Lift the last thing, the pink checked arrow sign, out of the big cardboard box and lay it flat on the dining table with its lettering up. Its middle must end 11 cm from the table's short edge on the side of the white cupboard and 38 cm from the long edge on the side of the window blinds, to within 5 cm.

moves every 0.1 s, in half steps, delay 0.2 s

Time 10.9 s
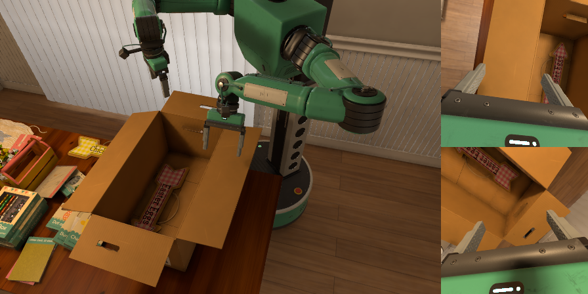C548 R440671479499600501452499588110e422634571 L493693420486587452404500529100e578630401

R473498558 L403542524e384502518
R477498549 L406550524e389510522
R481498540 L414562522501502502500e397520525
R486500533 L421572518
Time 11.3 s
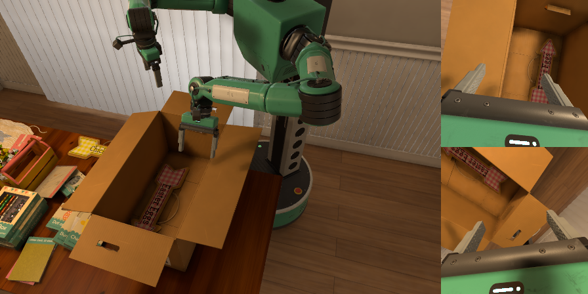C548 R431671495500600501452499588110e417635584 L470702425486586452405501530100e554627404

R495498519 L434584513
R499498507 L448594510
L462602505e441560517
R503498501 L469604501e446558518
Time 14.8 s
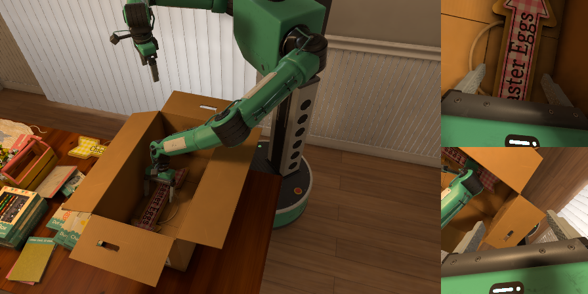C548 R428671501500600501452499588110e416635591 L426778433485587453405500531100e503673429

L500510500
L500508500
L501508502
L503510501
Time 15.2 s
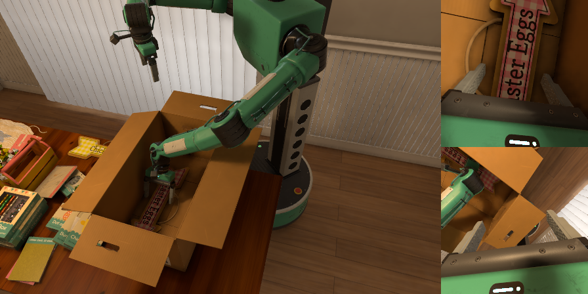C548 R428671501500600501452499588110e416635591 L426781433485587453405501532100e503675430

L503510501
L503510501
L501510502
L501498502
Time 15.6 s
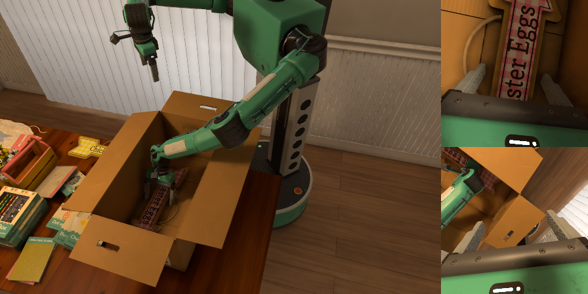C548 R428671501500600501452499588110e416635591 L426783433485587453405500532100e502677431

hold
hold
hold
hold
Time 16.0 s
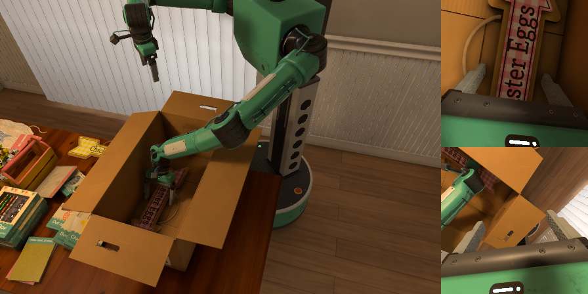C548 R428671501500600501452499588110e416635591 L426783433485587453405500532099e502677431

hold
L503498501500500500460
L503498501500500500460
L503498501501500502460
L503498501498500501490
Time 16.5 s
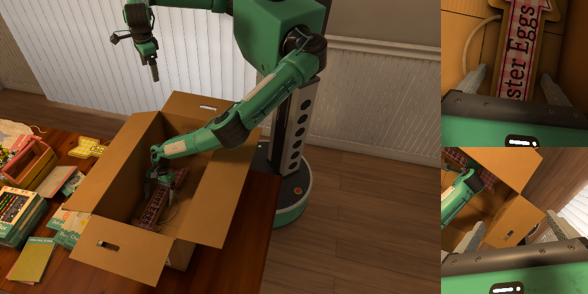C548 R428671501500600501452499588110e416635591 L426783433485587453405500532087e502677431

L501494502498500501490
L501484502500500500490
L503468501
L506454499
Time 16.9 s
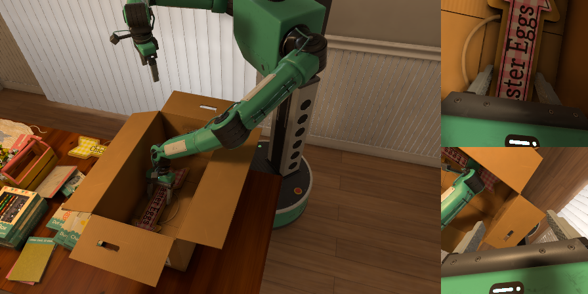C548 R428671501500600501452499588110e416635591 L426783433484587452405500532073e502677431

L512444498e506464483
L515442498
L517452498
L512474498
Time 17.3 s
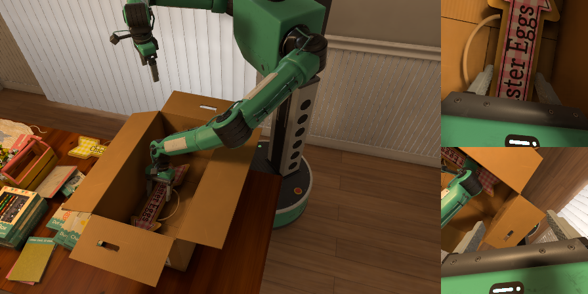C548 R428671501500600501452499588110e416635591 L427776433484587453405500532073e504672428

hold
hold
hold
L505472502
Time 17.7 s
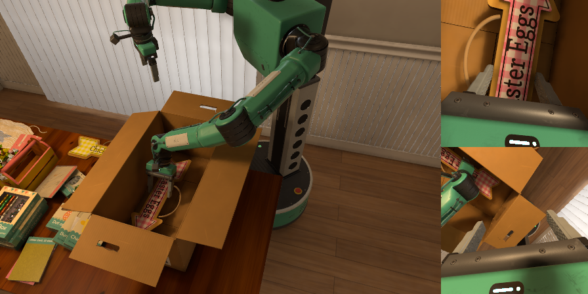C548 R428671501500600501452499588110e416635591 L429770432484587453405500532073e506667425

L511444503
L522416502e519446476
L534404504e527434471
Re501500497 L543396504499502498500e534434470
